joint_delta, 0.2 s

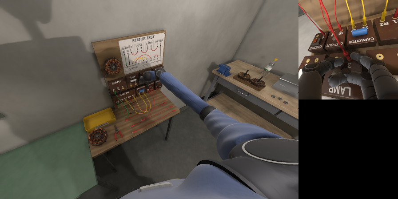R joints 39 34 -33 97 -49 -67 2, 979 -286 289, 73 -12 -68, 16 99 -1, 0, tips 0 -25 169, 15 15 178, -15 -25 120. Torso joints 933. Base. Head -20 45. Camera 134 -34 930, 66 -23 -72, -34 -94 0

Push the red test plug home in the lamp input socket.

R493504499512508492505500t500500500i500500500m500500500 B500500500
